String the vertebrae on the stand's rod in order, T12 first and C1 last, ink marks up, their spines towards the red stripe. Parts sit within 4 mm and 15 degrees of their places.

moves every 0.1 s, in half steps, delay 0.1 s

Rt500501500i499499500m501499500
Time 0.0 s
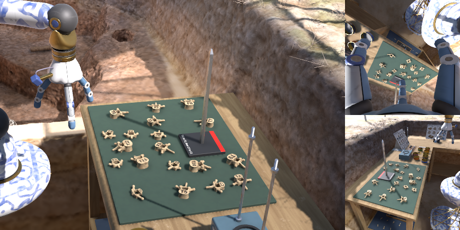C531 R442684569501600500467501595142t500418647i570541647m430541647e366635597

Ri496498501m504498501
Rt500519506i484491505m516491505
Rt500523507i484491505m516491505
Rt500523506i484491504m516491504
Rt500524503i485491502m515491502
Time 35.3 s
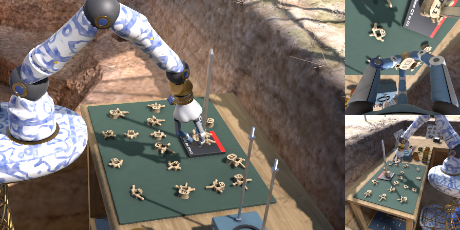C531 R534734627528596503595472509029t500489646i525514646m475514646e457622598

R503378521e454468500
R503376524e460474502
R505376525
R504378529500496500500
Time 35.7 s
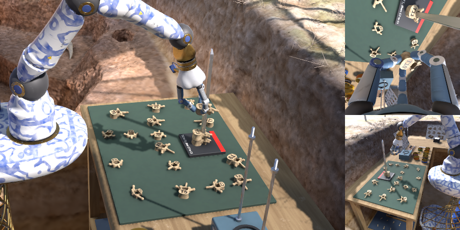C531 R534711631528596503595472509029t500489646i525514646m475514646e449617598

R504378529500490500500
R505380532502486501500
R506386538502486501500
R508396546499486502500
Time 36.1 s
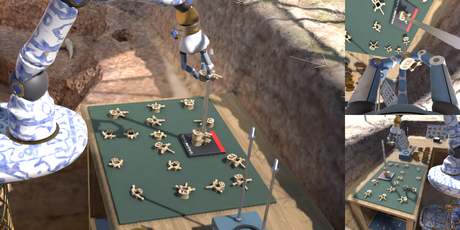C531 R535681638528596506594472516029t500489646i525514646m475514646e444613602

R507418551499486502500
R507442553500490500500
R507470553501494498500
R506492552500496500500e528516516
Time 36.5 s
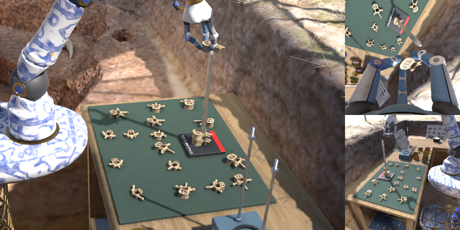C531 R536665650527596508593472525029t500489646i525514646m475514646e449615607

R506504541
R505506528
R502504516
hold
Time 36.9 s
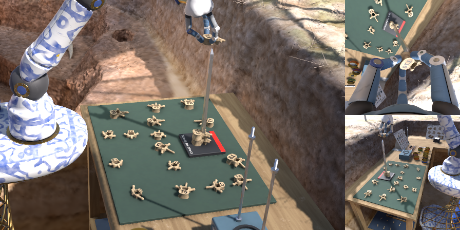C531 R537666657526596508593473526029t500489646i525514646m475514646e453618609

hold
hold
hold
R497514501
R496528499499502502500
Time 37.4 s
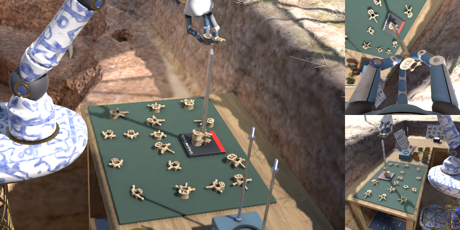C531 R537666658526596508593472526029t500489646i525514646m475514646e452618610

R497536498499502504500
R498538499
R498540499500500500500t500509496i484493494m517492493
R498544499
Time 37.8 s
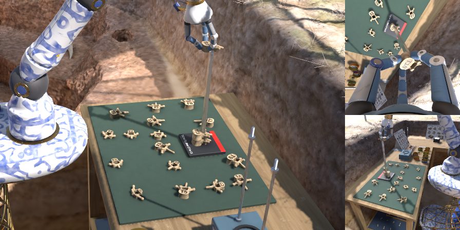C531 R537674658524597508593474525029t500489646i525514646m475514646e453618609

R498560499
R500578500
R500592500
R498600499e521516490
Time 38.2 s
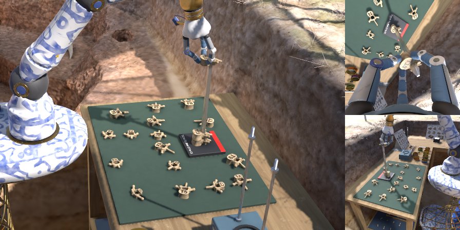C531 R537686658525597507593474525029t500489646i525514646m475514646e453618608

R498604499
R500604500
R499604502
R500604500
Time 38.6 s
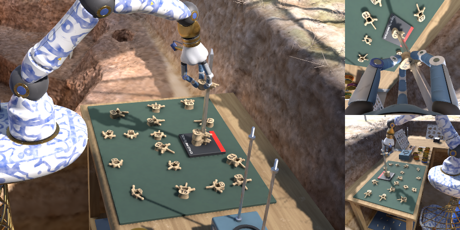C531 R537709658525597507593474525029t500489646i525514646m475514646e459622607

R498602499
R498600499e538534509
R498592499e536536507
R501582498
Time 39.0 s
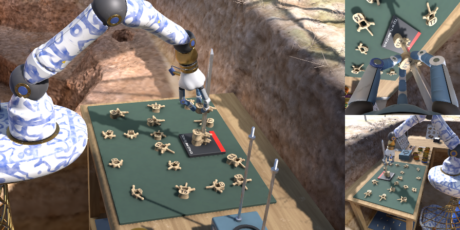C531 R536735658524597507593475525029t500489646i525514646m475514646e469631610

R500566500
R499552502
R498536499
R498524499
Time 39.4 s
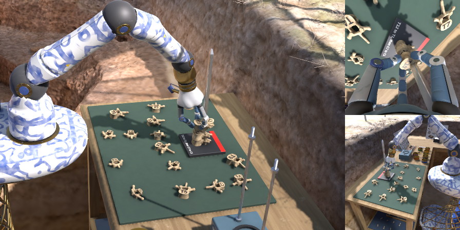C531 R536749658525597507593474525029t500489646i525514646m475514646e473636613

R500512500
hold
hold
Rt500496499i504502500m496502500
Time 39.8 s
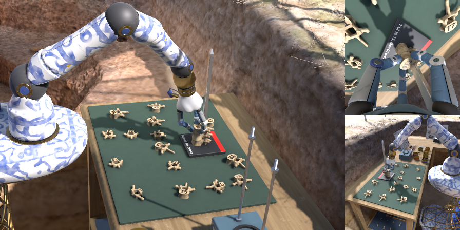C531 R536751658525597507593474525029t500489646i525515646m475514646e474637613

Ri504502499m496502499
Rt500496499m497502499
Rt500496499i504503499m496503499
Rt500494500i506504501m494504501
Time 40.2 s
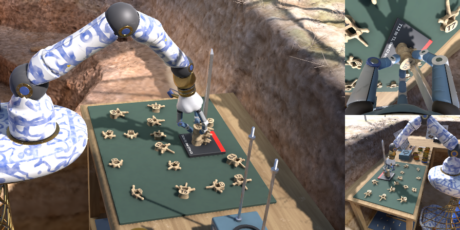C531 R536751658525597507593474525038t500485645i529517645m472516645e474637613

Rt500493501i507504501m493504501
Rt500491502m494503501
hold
hold
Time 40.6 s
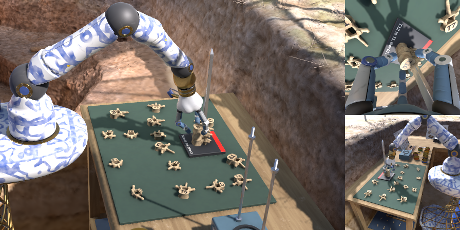C531 R536751658525597507593474525054t500475646i535520646m465520646e474637613

hold
Rt500499500
hold
R496498499
R483494496
R468490490
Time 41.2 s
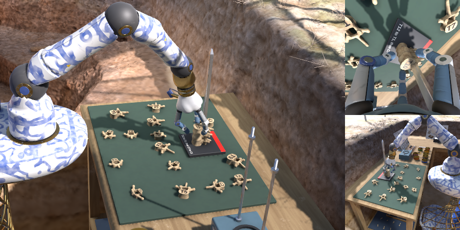C531 R535751658525597507593474525056t500474646i535521646m464521646e473637613

R454486486
R449484483
R465486477
R490490464
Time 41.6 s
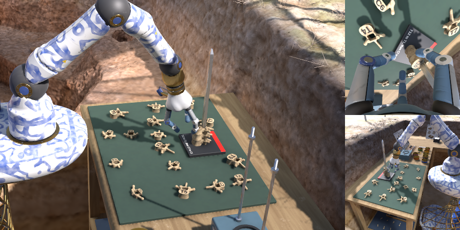C531 R525747654525596507593474525056t500474646i535520646m464521646e466629612

R520492449
R545494436e512518446
R566498427501510503500e524530444
R576500423501522506500e529538454
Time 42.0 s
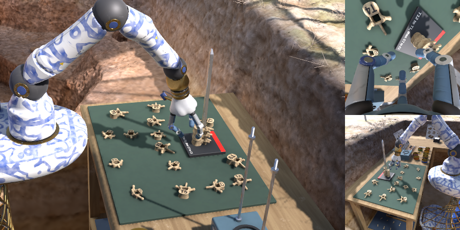C531 R532746642525597507594474524056t500474646i535520646m464521646e467630605

R575500435501536510500
R575500447501548513500
R573502453504554512500
R569502455505554513500
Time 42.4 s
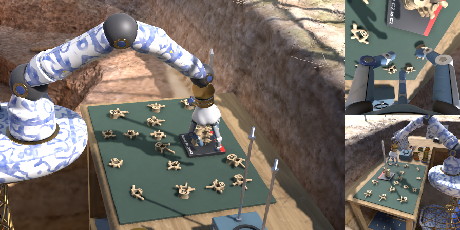C531 R551747627516599502598484489056t500474646i535520646m464521646e476642598

R563502468505546511500
R556504489504538508500
R545506519506538506500
R536508543507540507500
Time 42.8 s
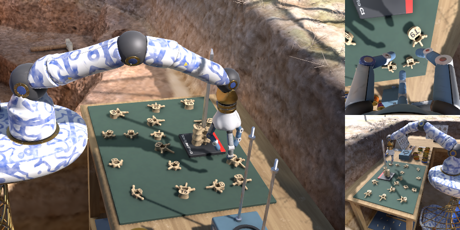C531 R561748623509600502592493462056t500474646i535520646m464521646e482652600

R529510558507540504500
R520514559507534504500
R511520544505522503500
R507528526503512499500
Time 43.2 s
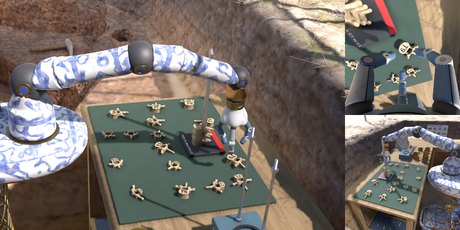C531 R566751635505600506578500438056t500474646i535520646m464521646e487664610

R504528512
R501524503
R501514498500500500500
hold
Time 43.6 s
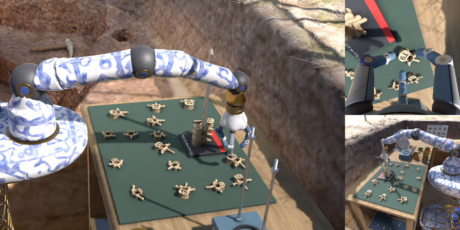C531 R567756637505600506576500435056t500474646i535520646m464521646e489669613

hold
R500500500
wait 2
R500514500t500502500i498499500m502499500
R498530499t500505500i496498500m504498500
R498538499
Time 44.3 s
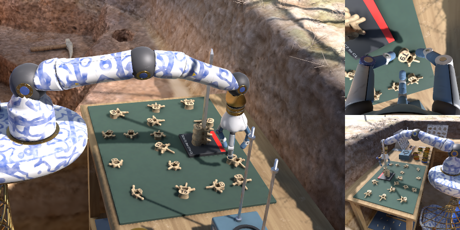C531 R567759637505600506576500435055t500475646i535520646m465520646e489671613

R500536500t500505500i496498500m504498500
R500528500t500505500i496498500m504498500
R500518500i496498500m504498500
Rt500505500i497498500m504498500
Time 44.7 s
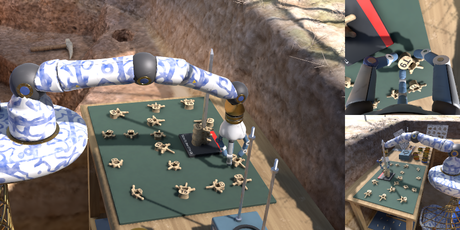C531 R567765637505600506576500435045t500480646i531518646m469518646e490674614

R500502500t500505500i497498500m504498500
Ri497498500m504498500
Rt500505500i497498500m504498500
Rt500505500i497498500m504497500
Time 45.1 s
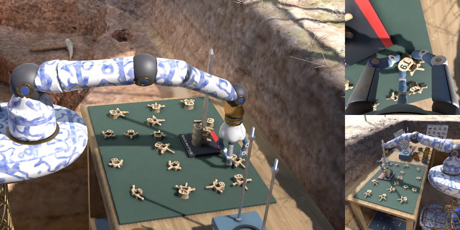C531 R567767637505600506576500435034t500486647i526515646m474516646e490675614

Rt500501500i497498500m500499500
Rt500502499i497498499m503498499
Rt500507496i491495497m509495496
Rt500510494i487493494m514492494
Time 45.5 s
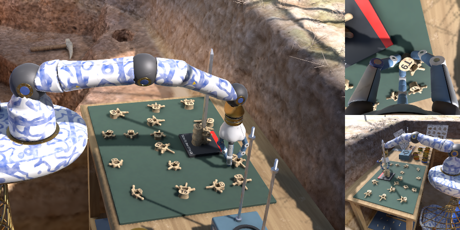C531 R567767637505600506576500435031t500488647i525515646m475515647e490675614

Rt500508496i490494496m511494496
Rt500506497
hold
hold
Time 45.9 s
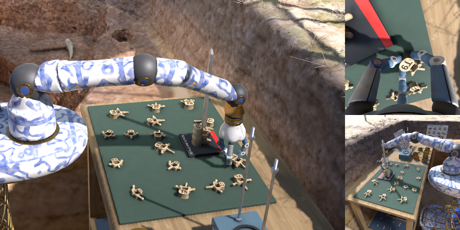C531 R567767637505600506576500435029t500489646i524514646m476514646e490675614

hold
R500480500e497490491
R498462499
R493456493500494500500
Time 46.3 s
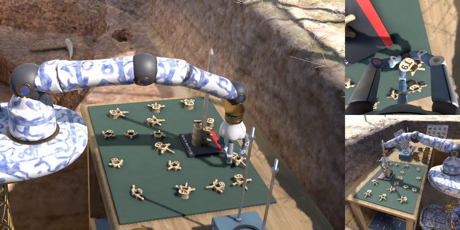C531 R567763637505600506576500435029t500489646i524514646m476514646e490673612

R487460487500486500500
R477472480500472500500
R469486474500460500500
R467494473501456503500t500507497i489495496m511495496
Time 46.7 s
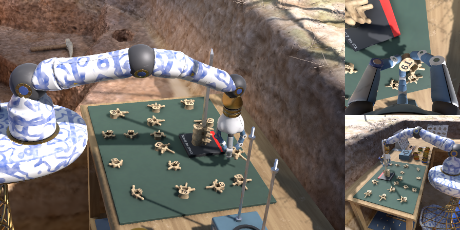C531 R562757633505600507587499452029t500489646i524514646m476514646e487663606

R467500473501456503500t500508496i488494495m513494495
R467506473500454500500t500509495i486493494m515493494
R467514478500454500500t500510495
R477526487499458502500
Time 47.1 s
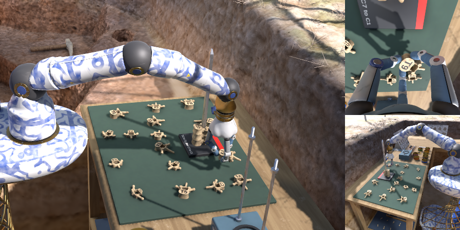C531 R555758628502600508599499484028t500490645i524514646m476514646e485659599

R488540497499466502500t500509496
R496540499500482500500
R498530499
R500514500500500500500
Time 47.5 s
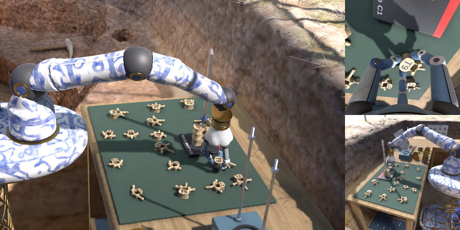C531 R553765627501600508600499500028t500490646i524514646m476514646e486662598

R500504500
hold
hold
Rt500496499i504503500m496503500
Ri504502499m496502499
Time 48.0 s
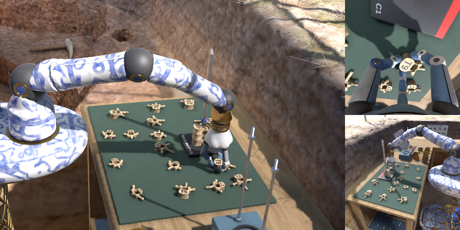C531 R554766627501600508600499500028t500490646i524514646m476514646e486664598

Rt500496499
Rt500495500i504503500m496502500
Rt500493501i503501501
Ri501501501m498501501
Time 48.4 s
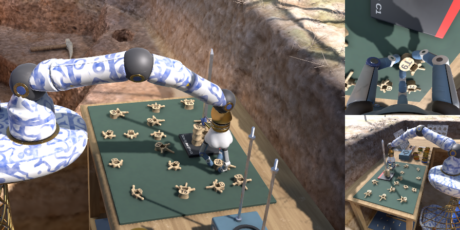C531 R554766627501600508600499500039t500484645i529517645m472517645e486663598

Rt500496501i500500501m500500501
Rt500499501
hold
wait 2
R499500502498500492500e496488492
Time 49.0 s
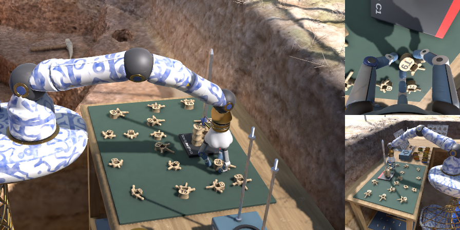C531 R554766627501600508600499500043t500479646i530517646m471517646e486664598

R499498502497500483500
R497496501495500472500
R497498501494500467500
R497498501494500469500
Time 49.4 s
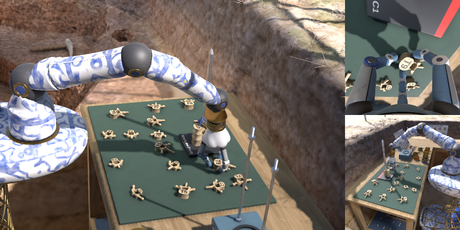C531 R554766627513599505599487500043t500479646i530517646m471517646e484657598

R497496501496500473500
R499498502496500481500t500499500
R500498500496500488500
hold
